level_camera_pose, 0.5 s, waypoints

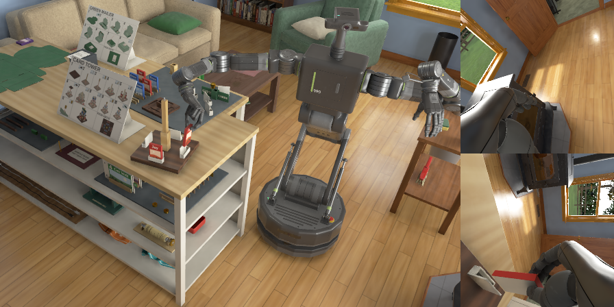R -105 1017 1518, -29 74 -60, 93 7 -36, 7, tips 15 36 125, 24 59 125, 7 59 126, -10 43 56, -22 42 51. L 836 889 1427, 0 100 0, -11 0 99, 96, tips 15 12 123, 21 -106 124, 4 -106 125, -13 -107 122, -28 -104 102. Base. Camera 1183, 4 60 80, 100 -7 0
R474754630471574440593507464007t500500500i500500500m500500500r500500500l500500500 L709722607500600500489500599096t500500500i500500500m500500500r500500500l500500500 B500500500

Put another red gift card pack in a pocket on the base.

R474759629472574439593507465000t502513496i499494498m499493497l501499501
